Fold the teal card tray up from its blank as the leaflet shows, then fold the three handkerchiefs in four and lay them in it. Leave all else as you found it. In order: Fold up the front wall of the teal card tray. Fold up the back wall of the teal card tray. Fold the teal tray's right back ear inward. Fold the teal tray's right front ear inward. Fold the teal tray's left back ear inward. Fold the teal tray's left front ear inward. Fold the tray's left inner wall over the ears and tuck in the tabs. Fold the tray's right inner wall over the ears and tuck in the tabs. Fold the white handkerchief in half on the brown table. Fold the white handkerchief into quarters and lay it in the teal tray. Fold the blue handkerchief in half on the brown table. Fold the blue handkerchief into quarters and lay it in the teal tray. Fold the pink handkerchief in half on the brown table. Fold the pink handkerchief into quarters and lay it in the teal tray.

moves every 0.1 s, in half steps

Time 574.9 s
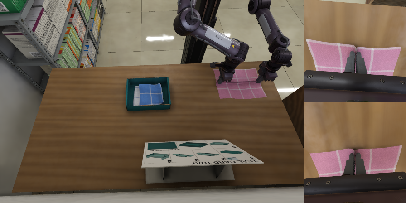C562 R600716395500600500501500600003e533615403 L660716394500600500499500400003e652649483

R498458502 L498456502
R498456504 L498456504
R498456502 L498458504
R498460500 L500460502
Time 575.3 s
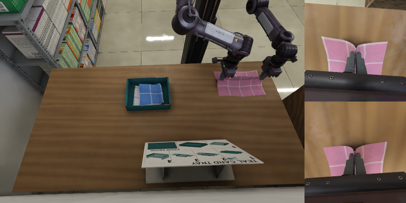C562 R600706395500600500501500600003e531611402 L660707395500600500499500400003e649649484

R500462502 L500462500
R498462502e503472486 L498462500
R496464504e502462480 L496462504
R491466509e498462482 L491466511
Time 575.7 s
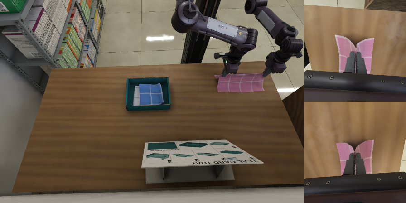C562 R600698395500600500501500600003e530606399 L659698395500600500499500400003e647649484

R485468513500498500500e493462485 L484470518
R478470518500496500500e487460487 L476470524500498500500
R470474523e481462490 L473472531500496500500
R466476525500496500500e477462492 L467476535500494500500
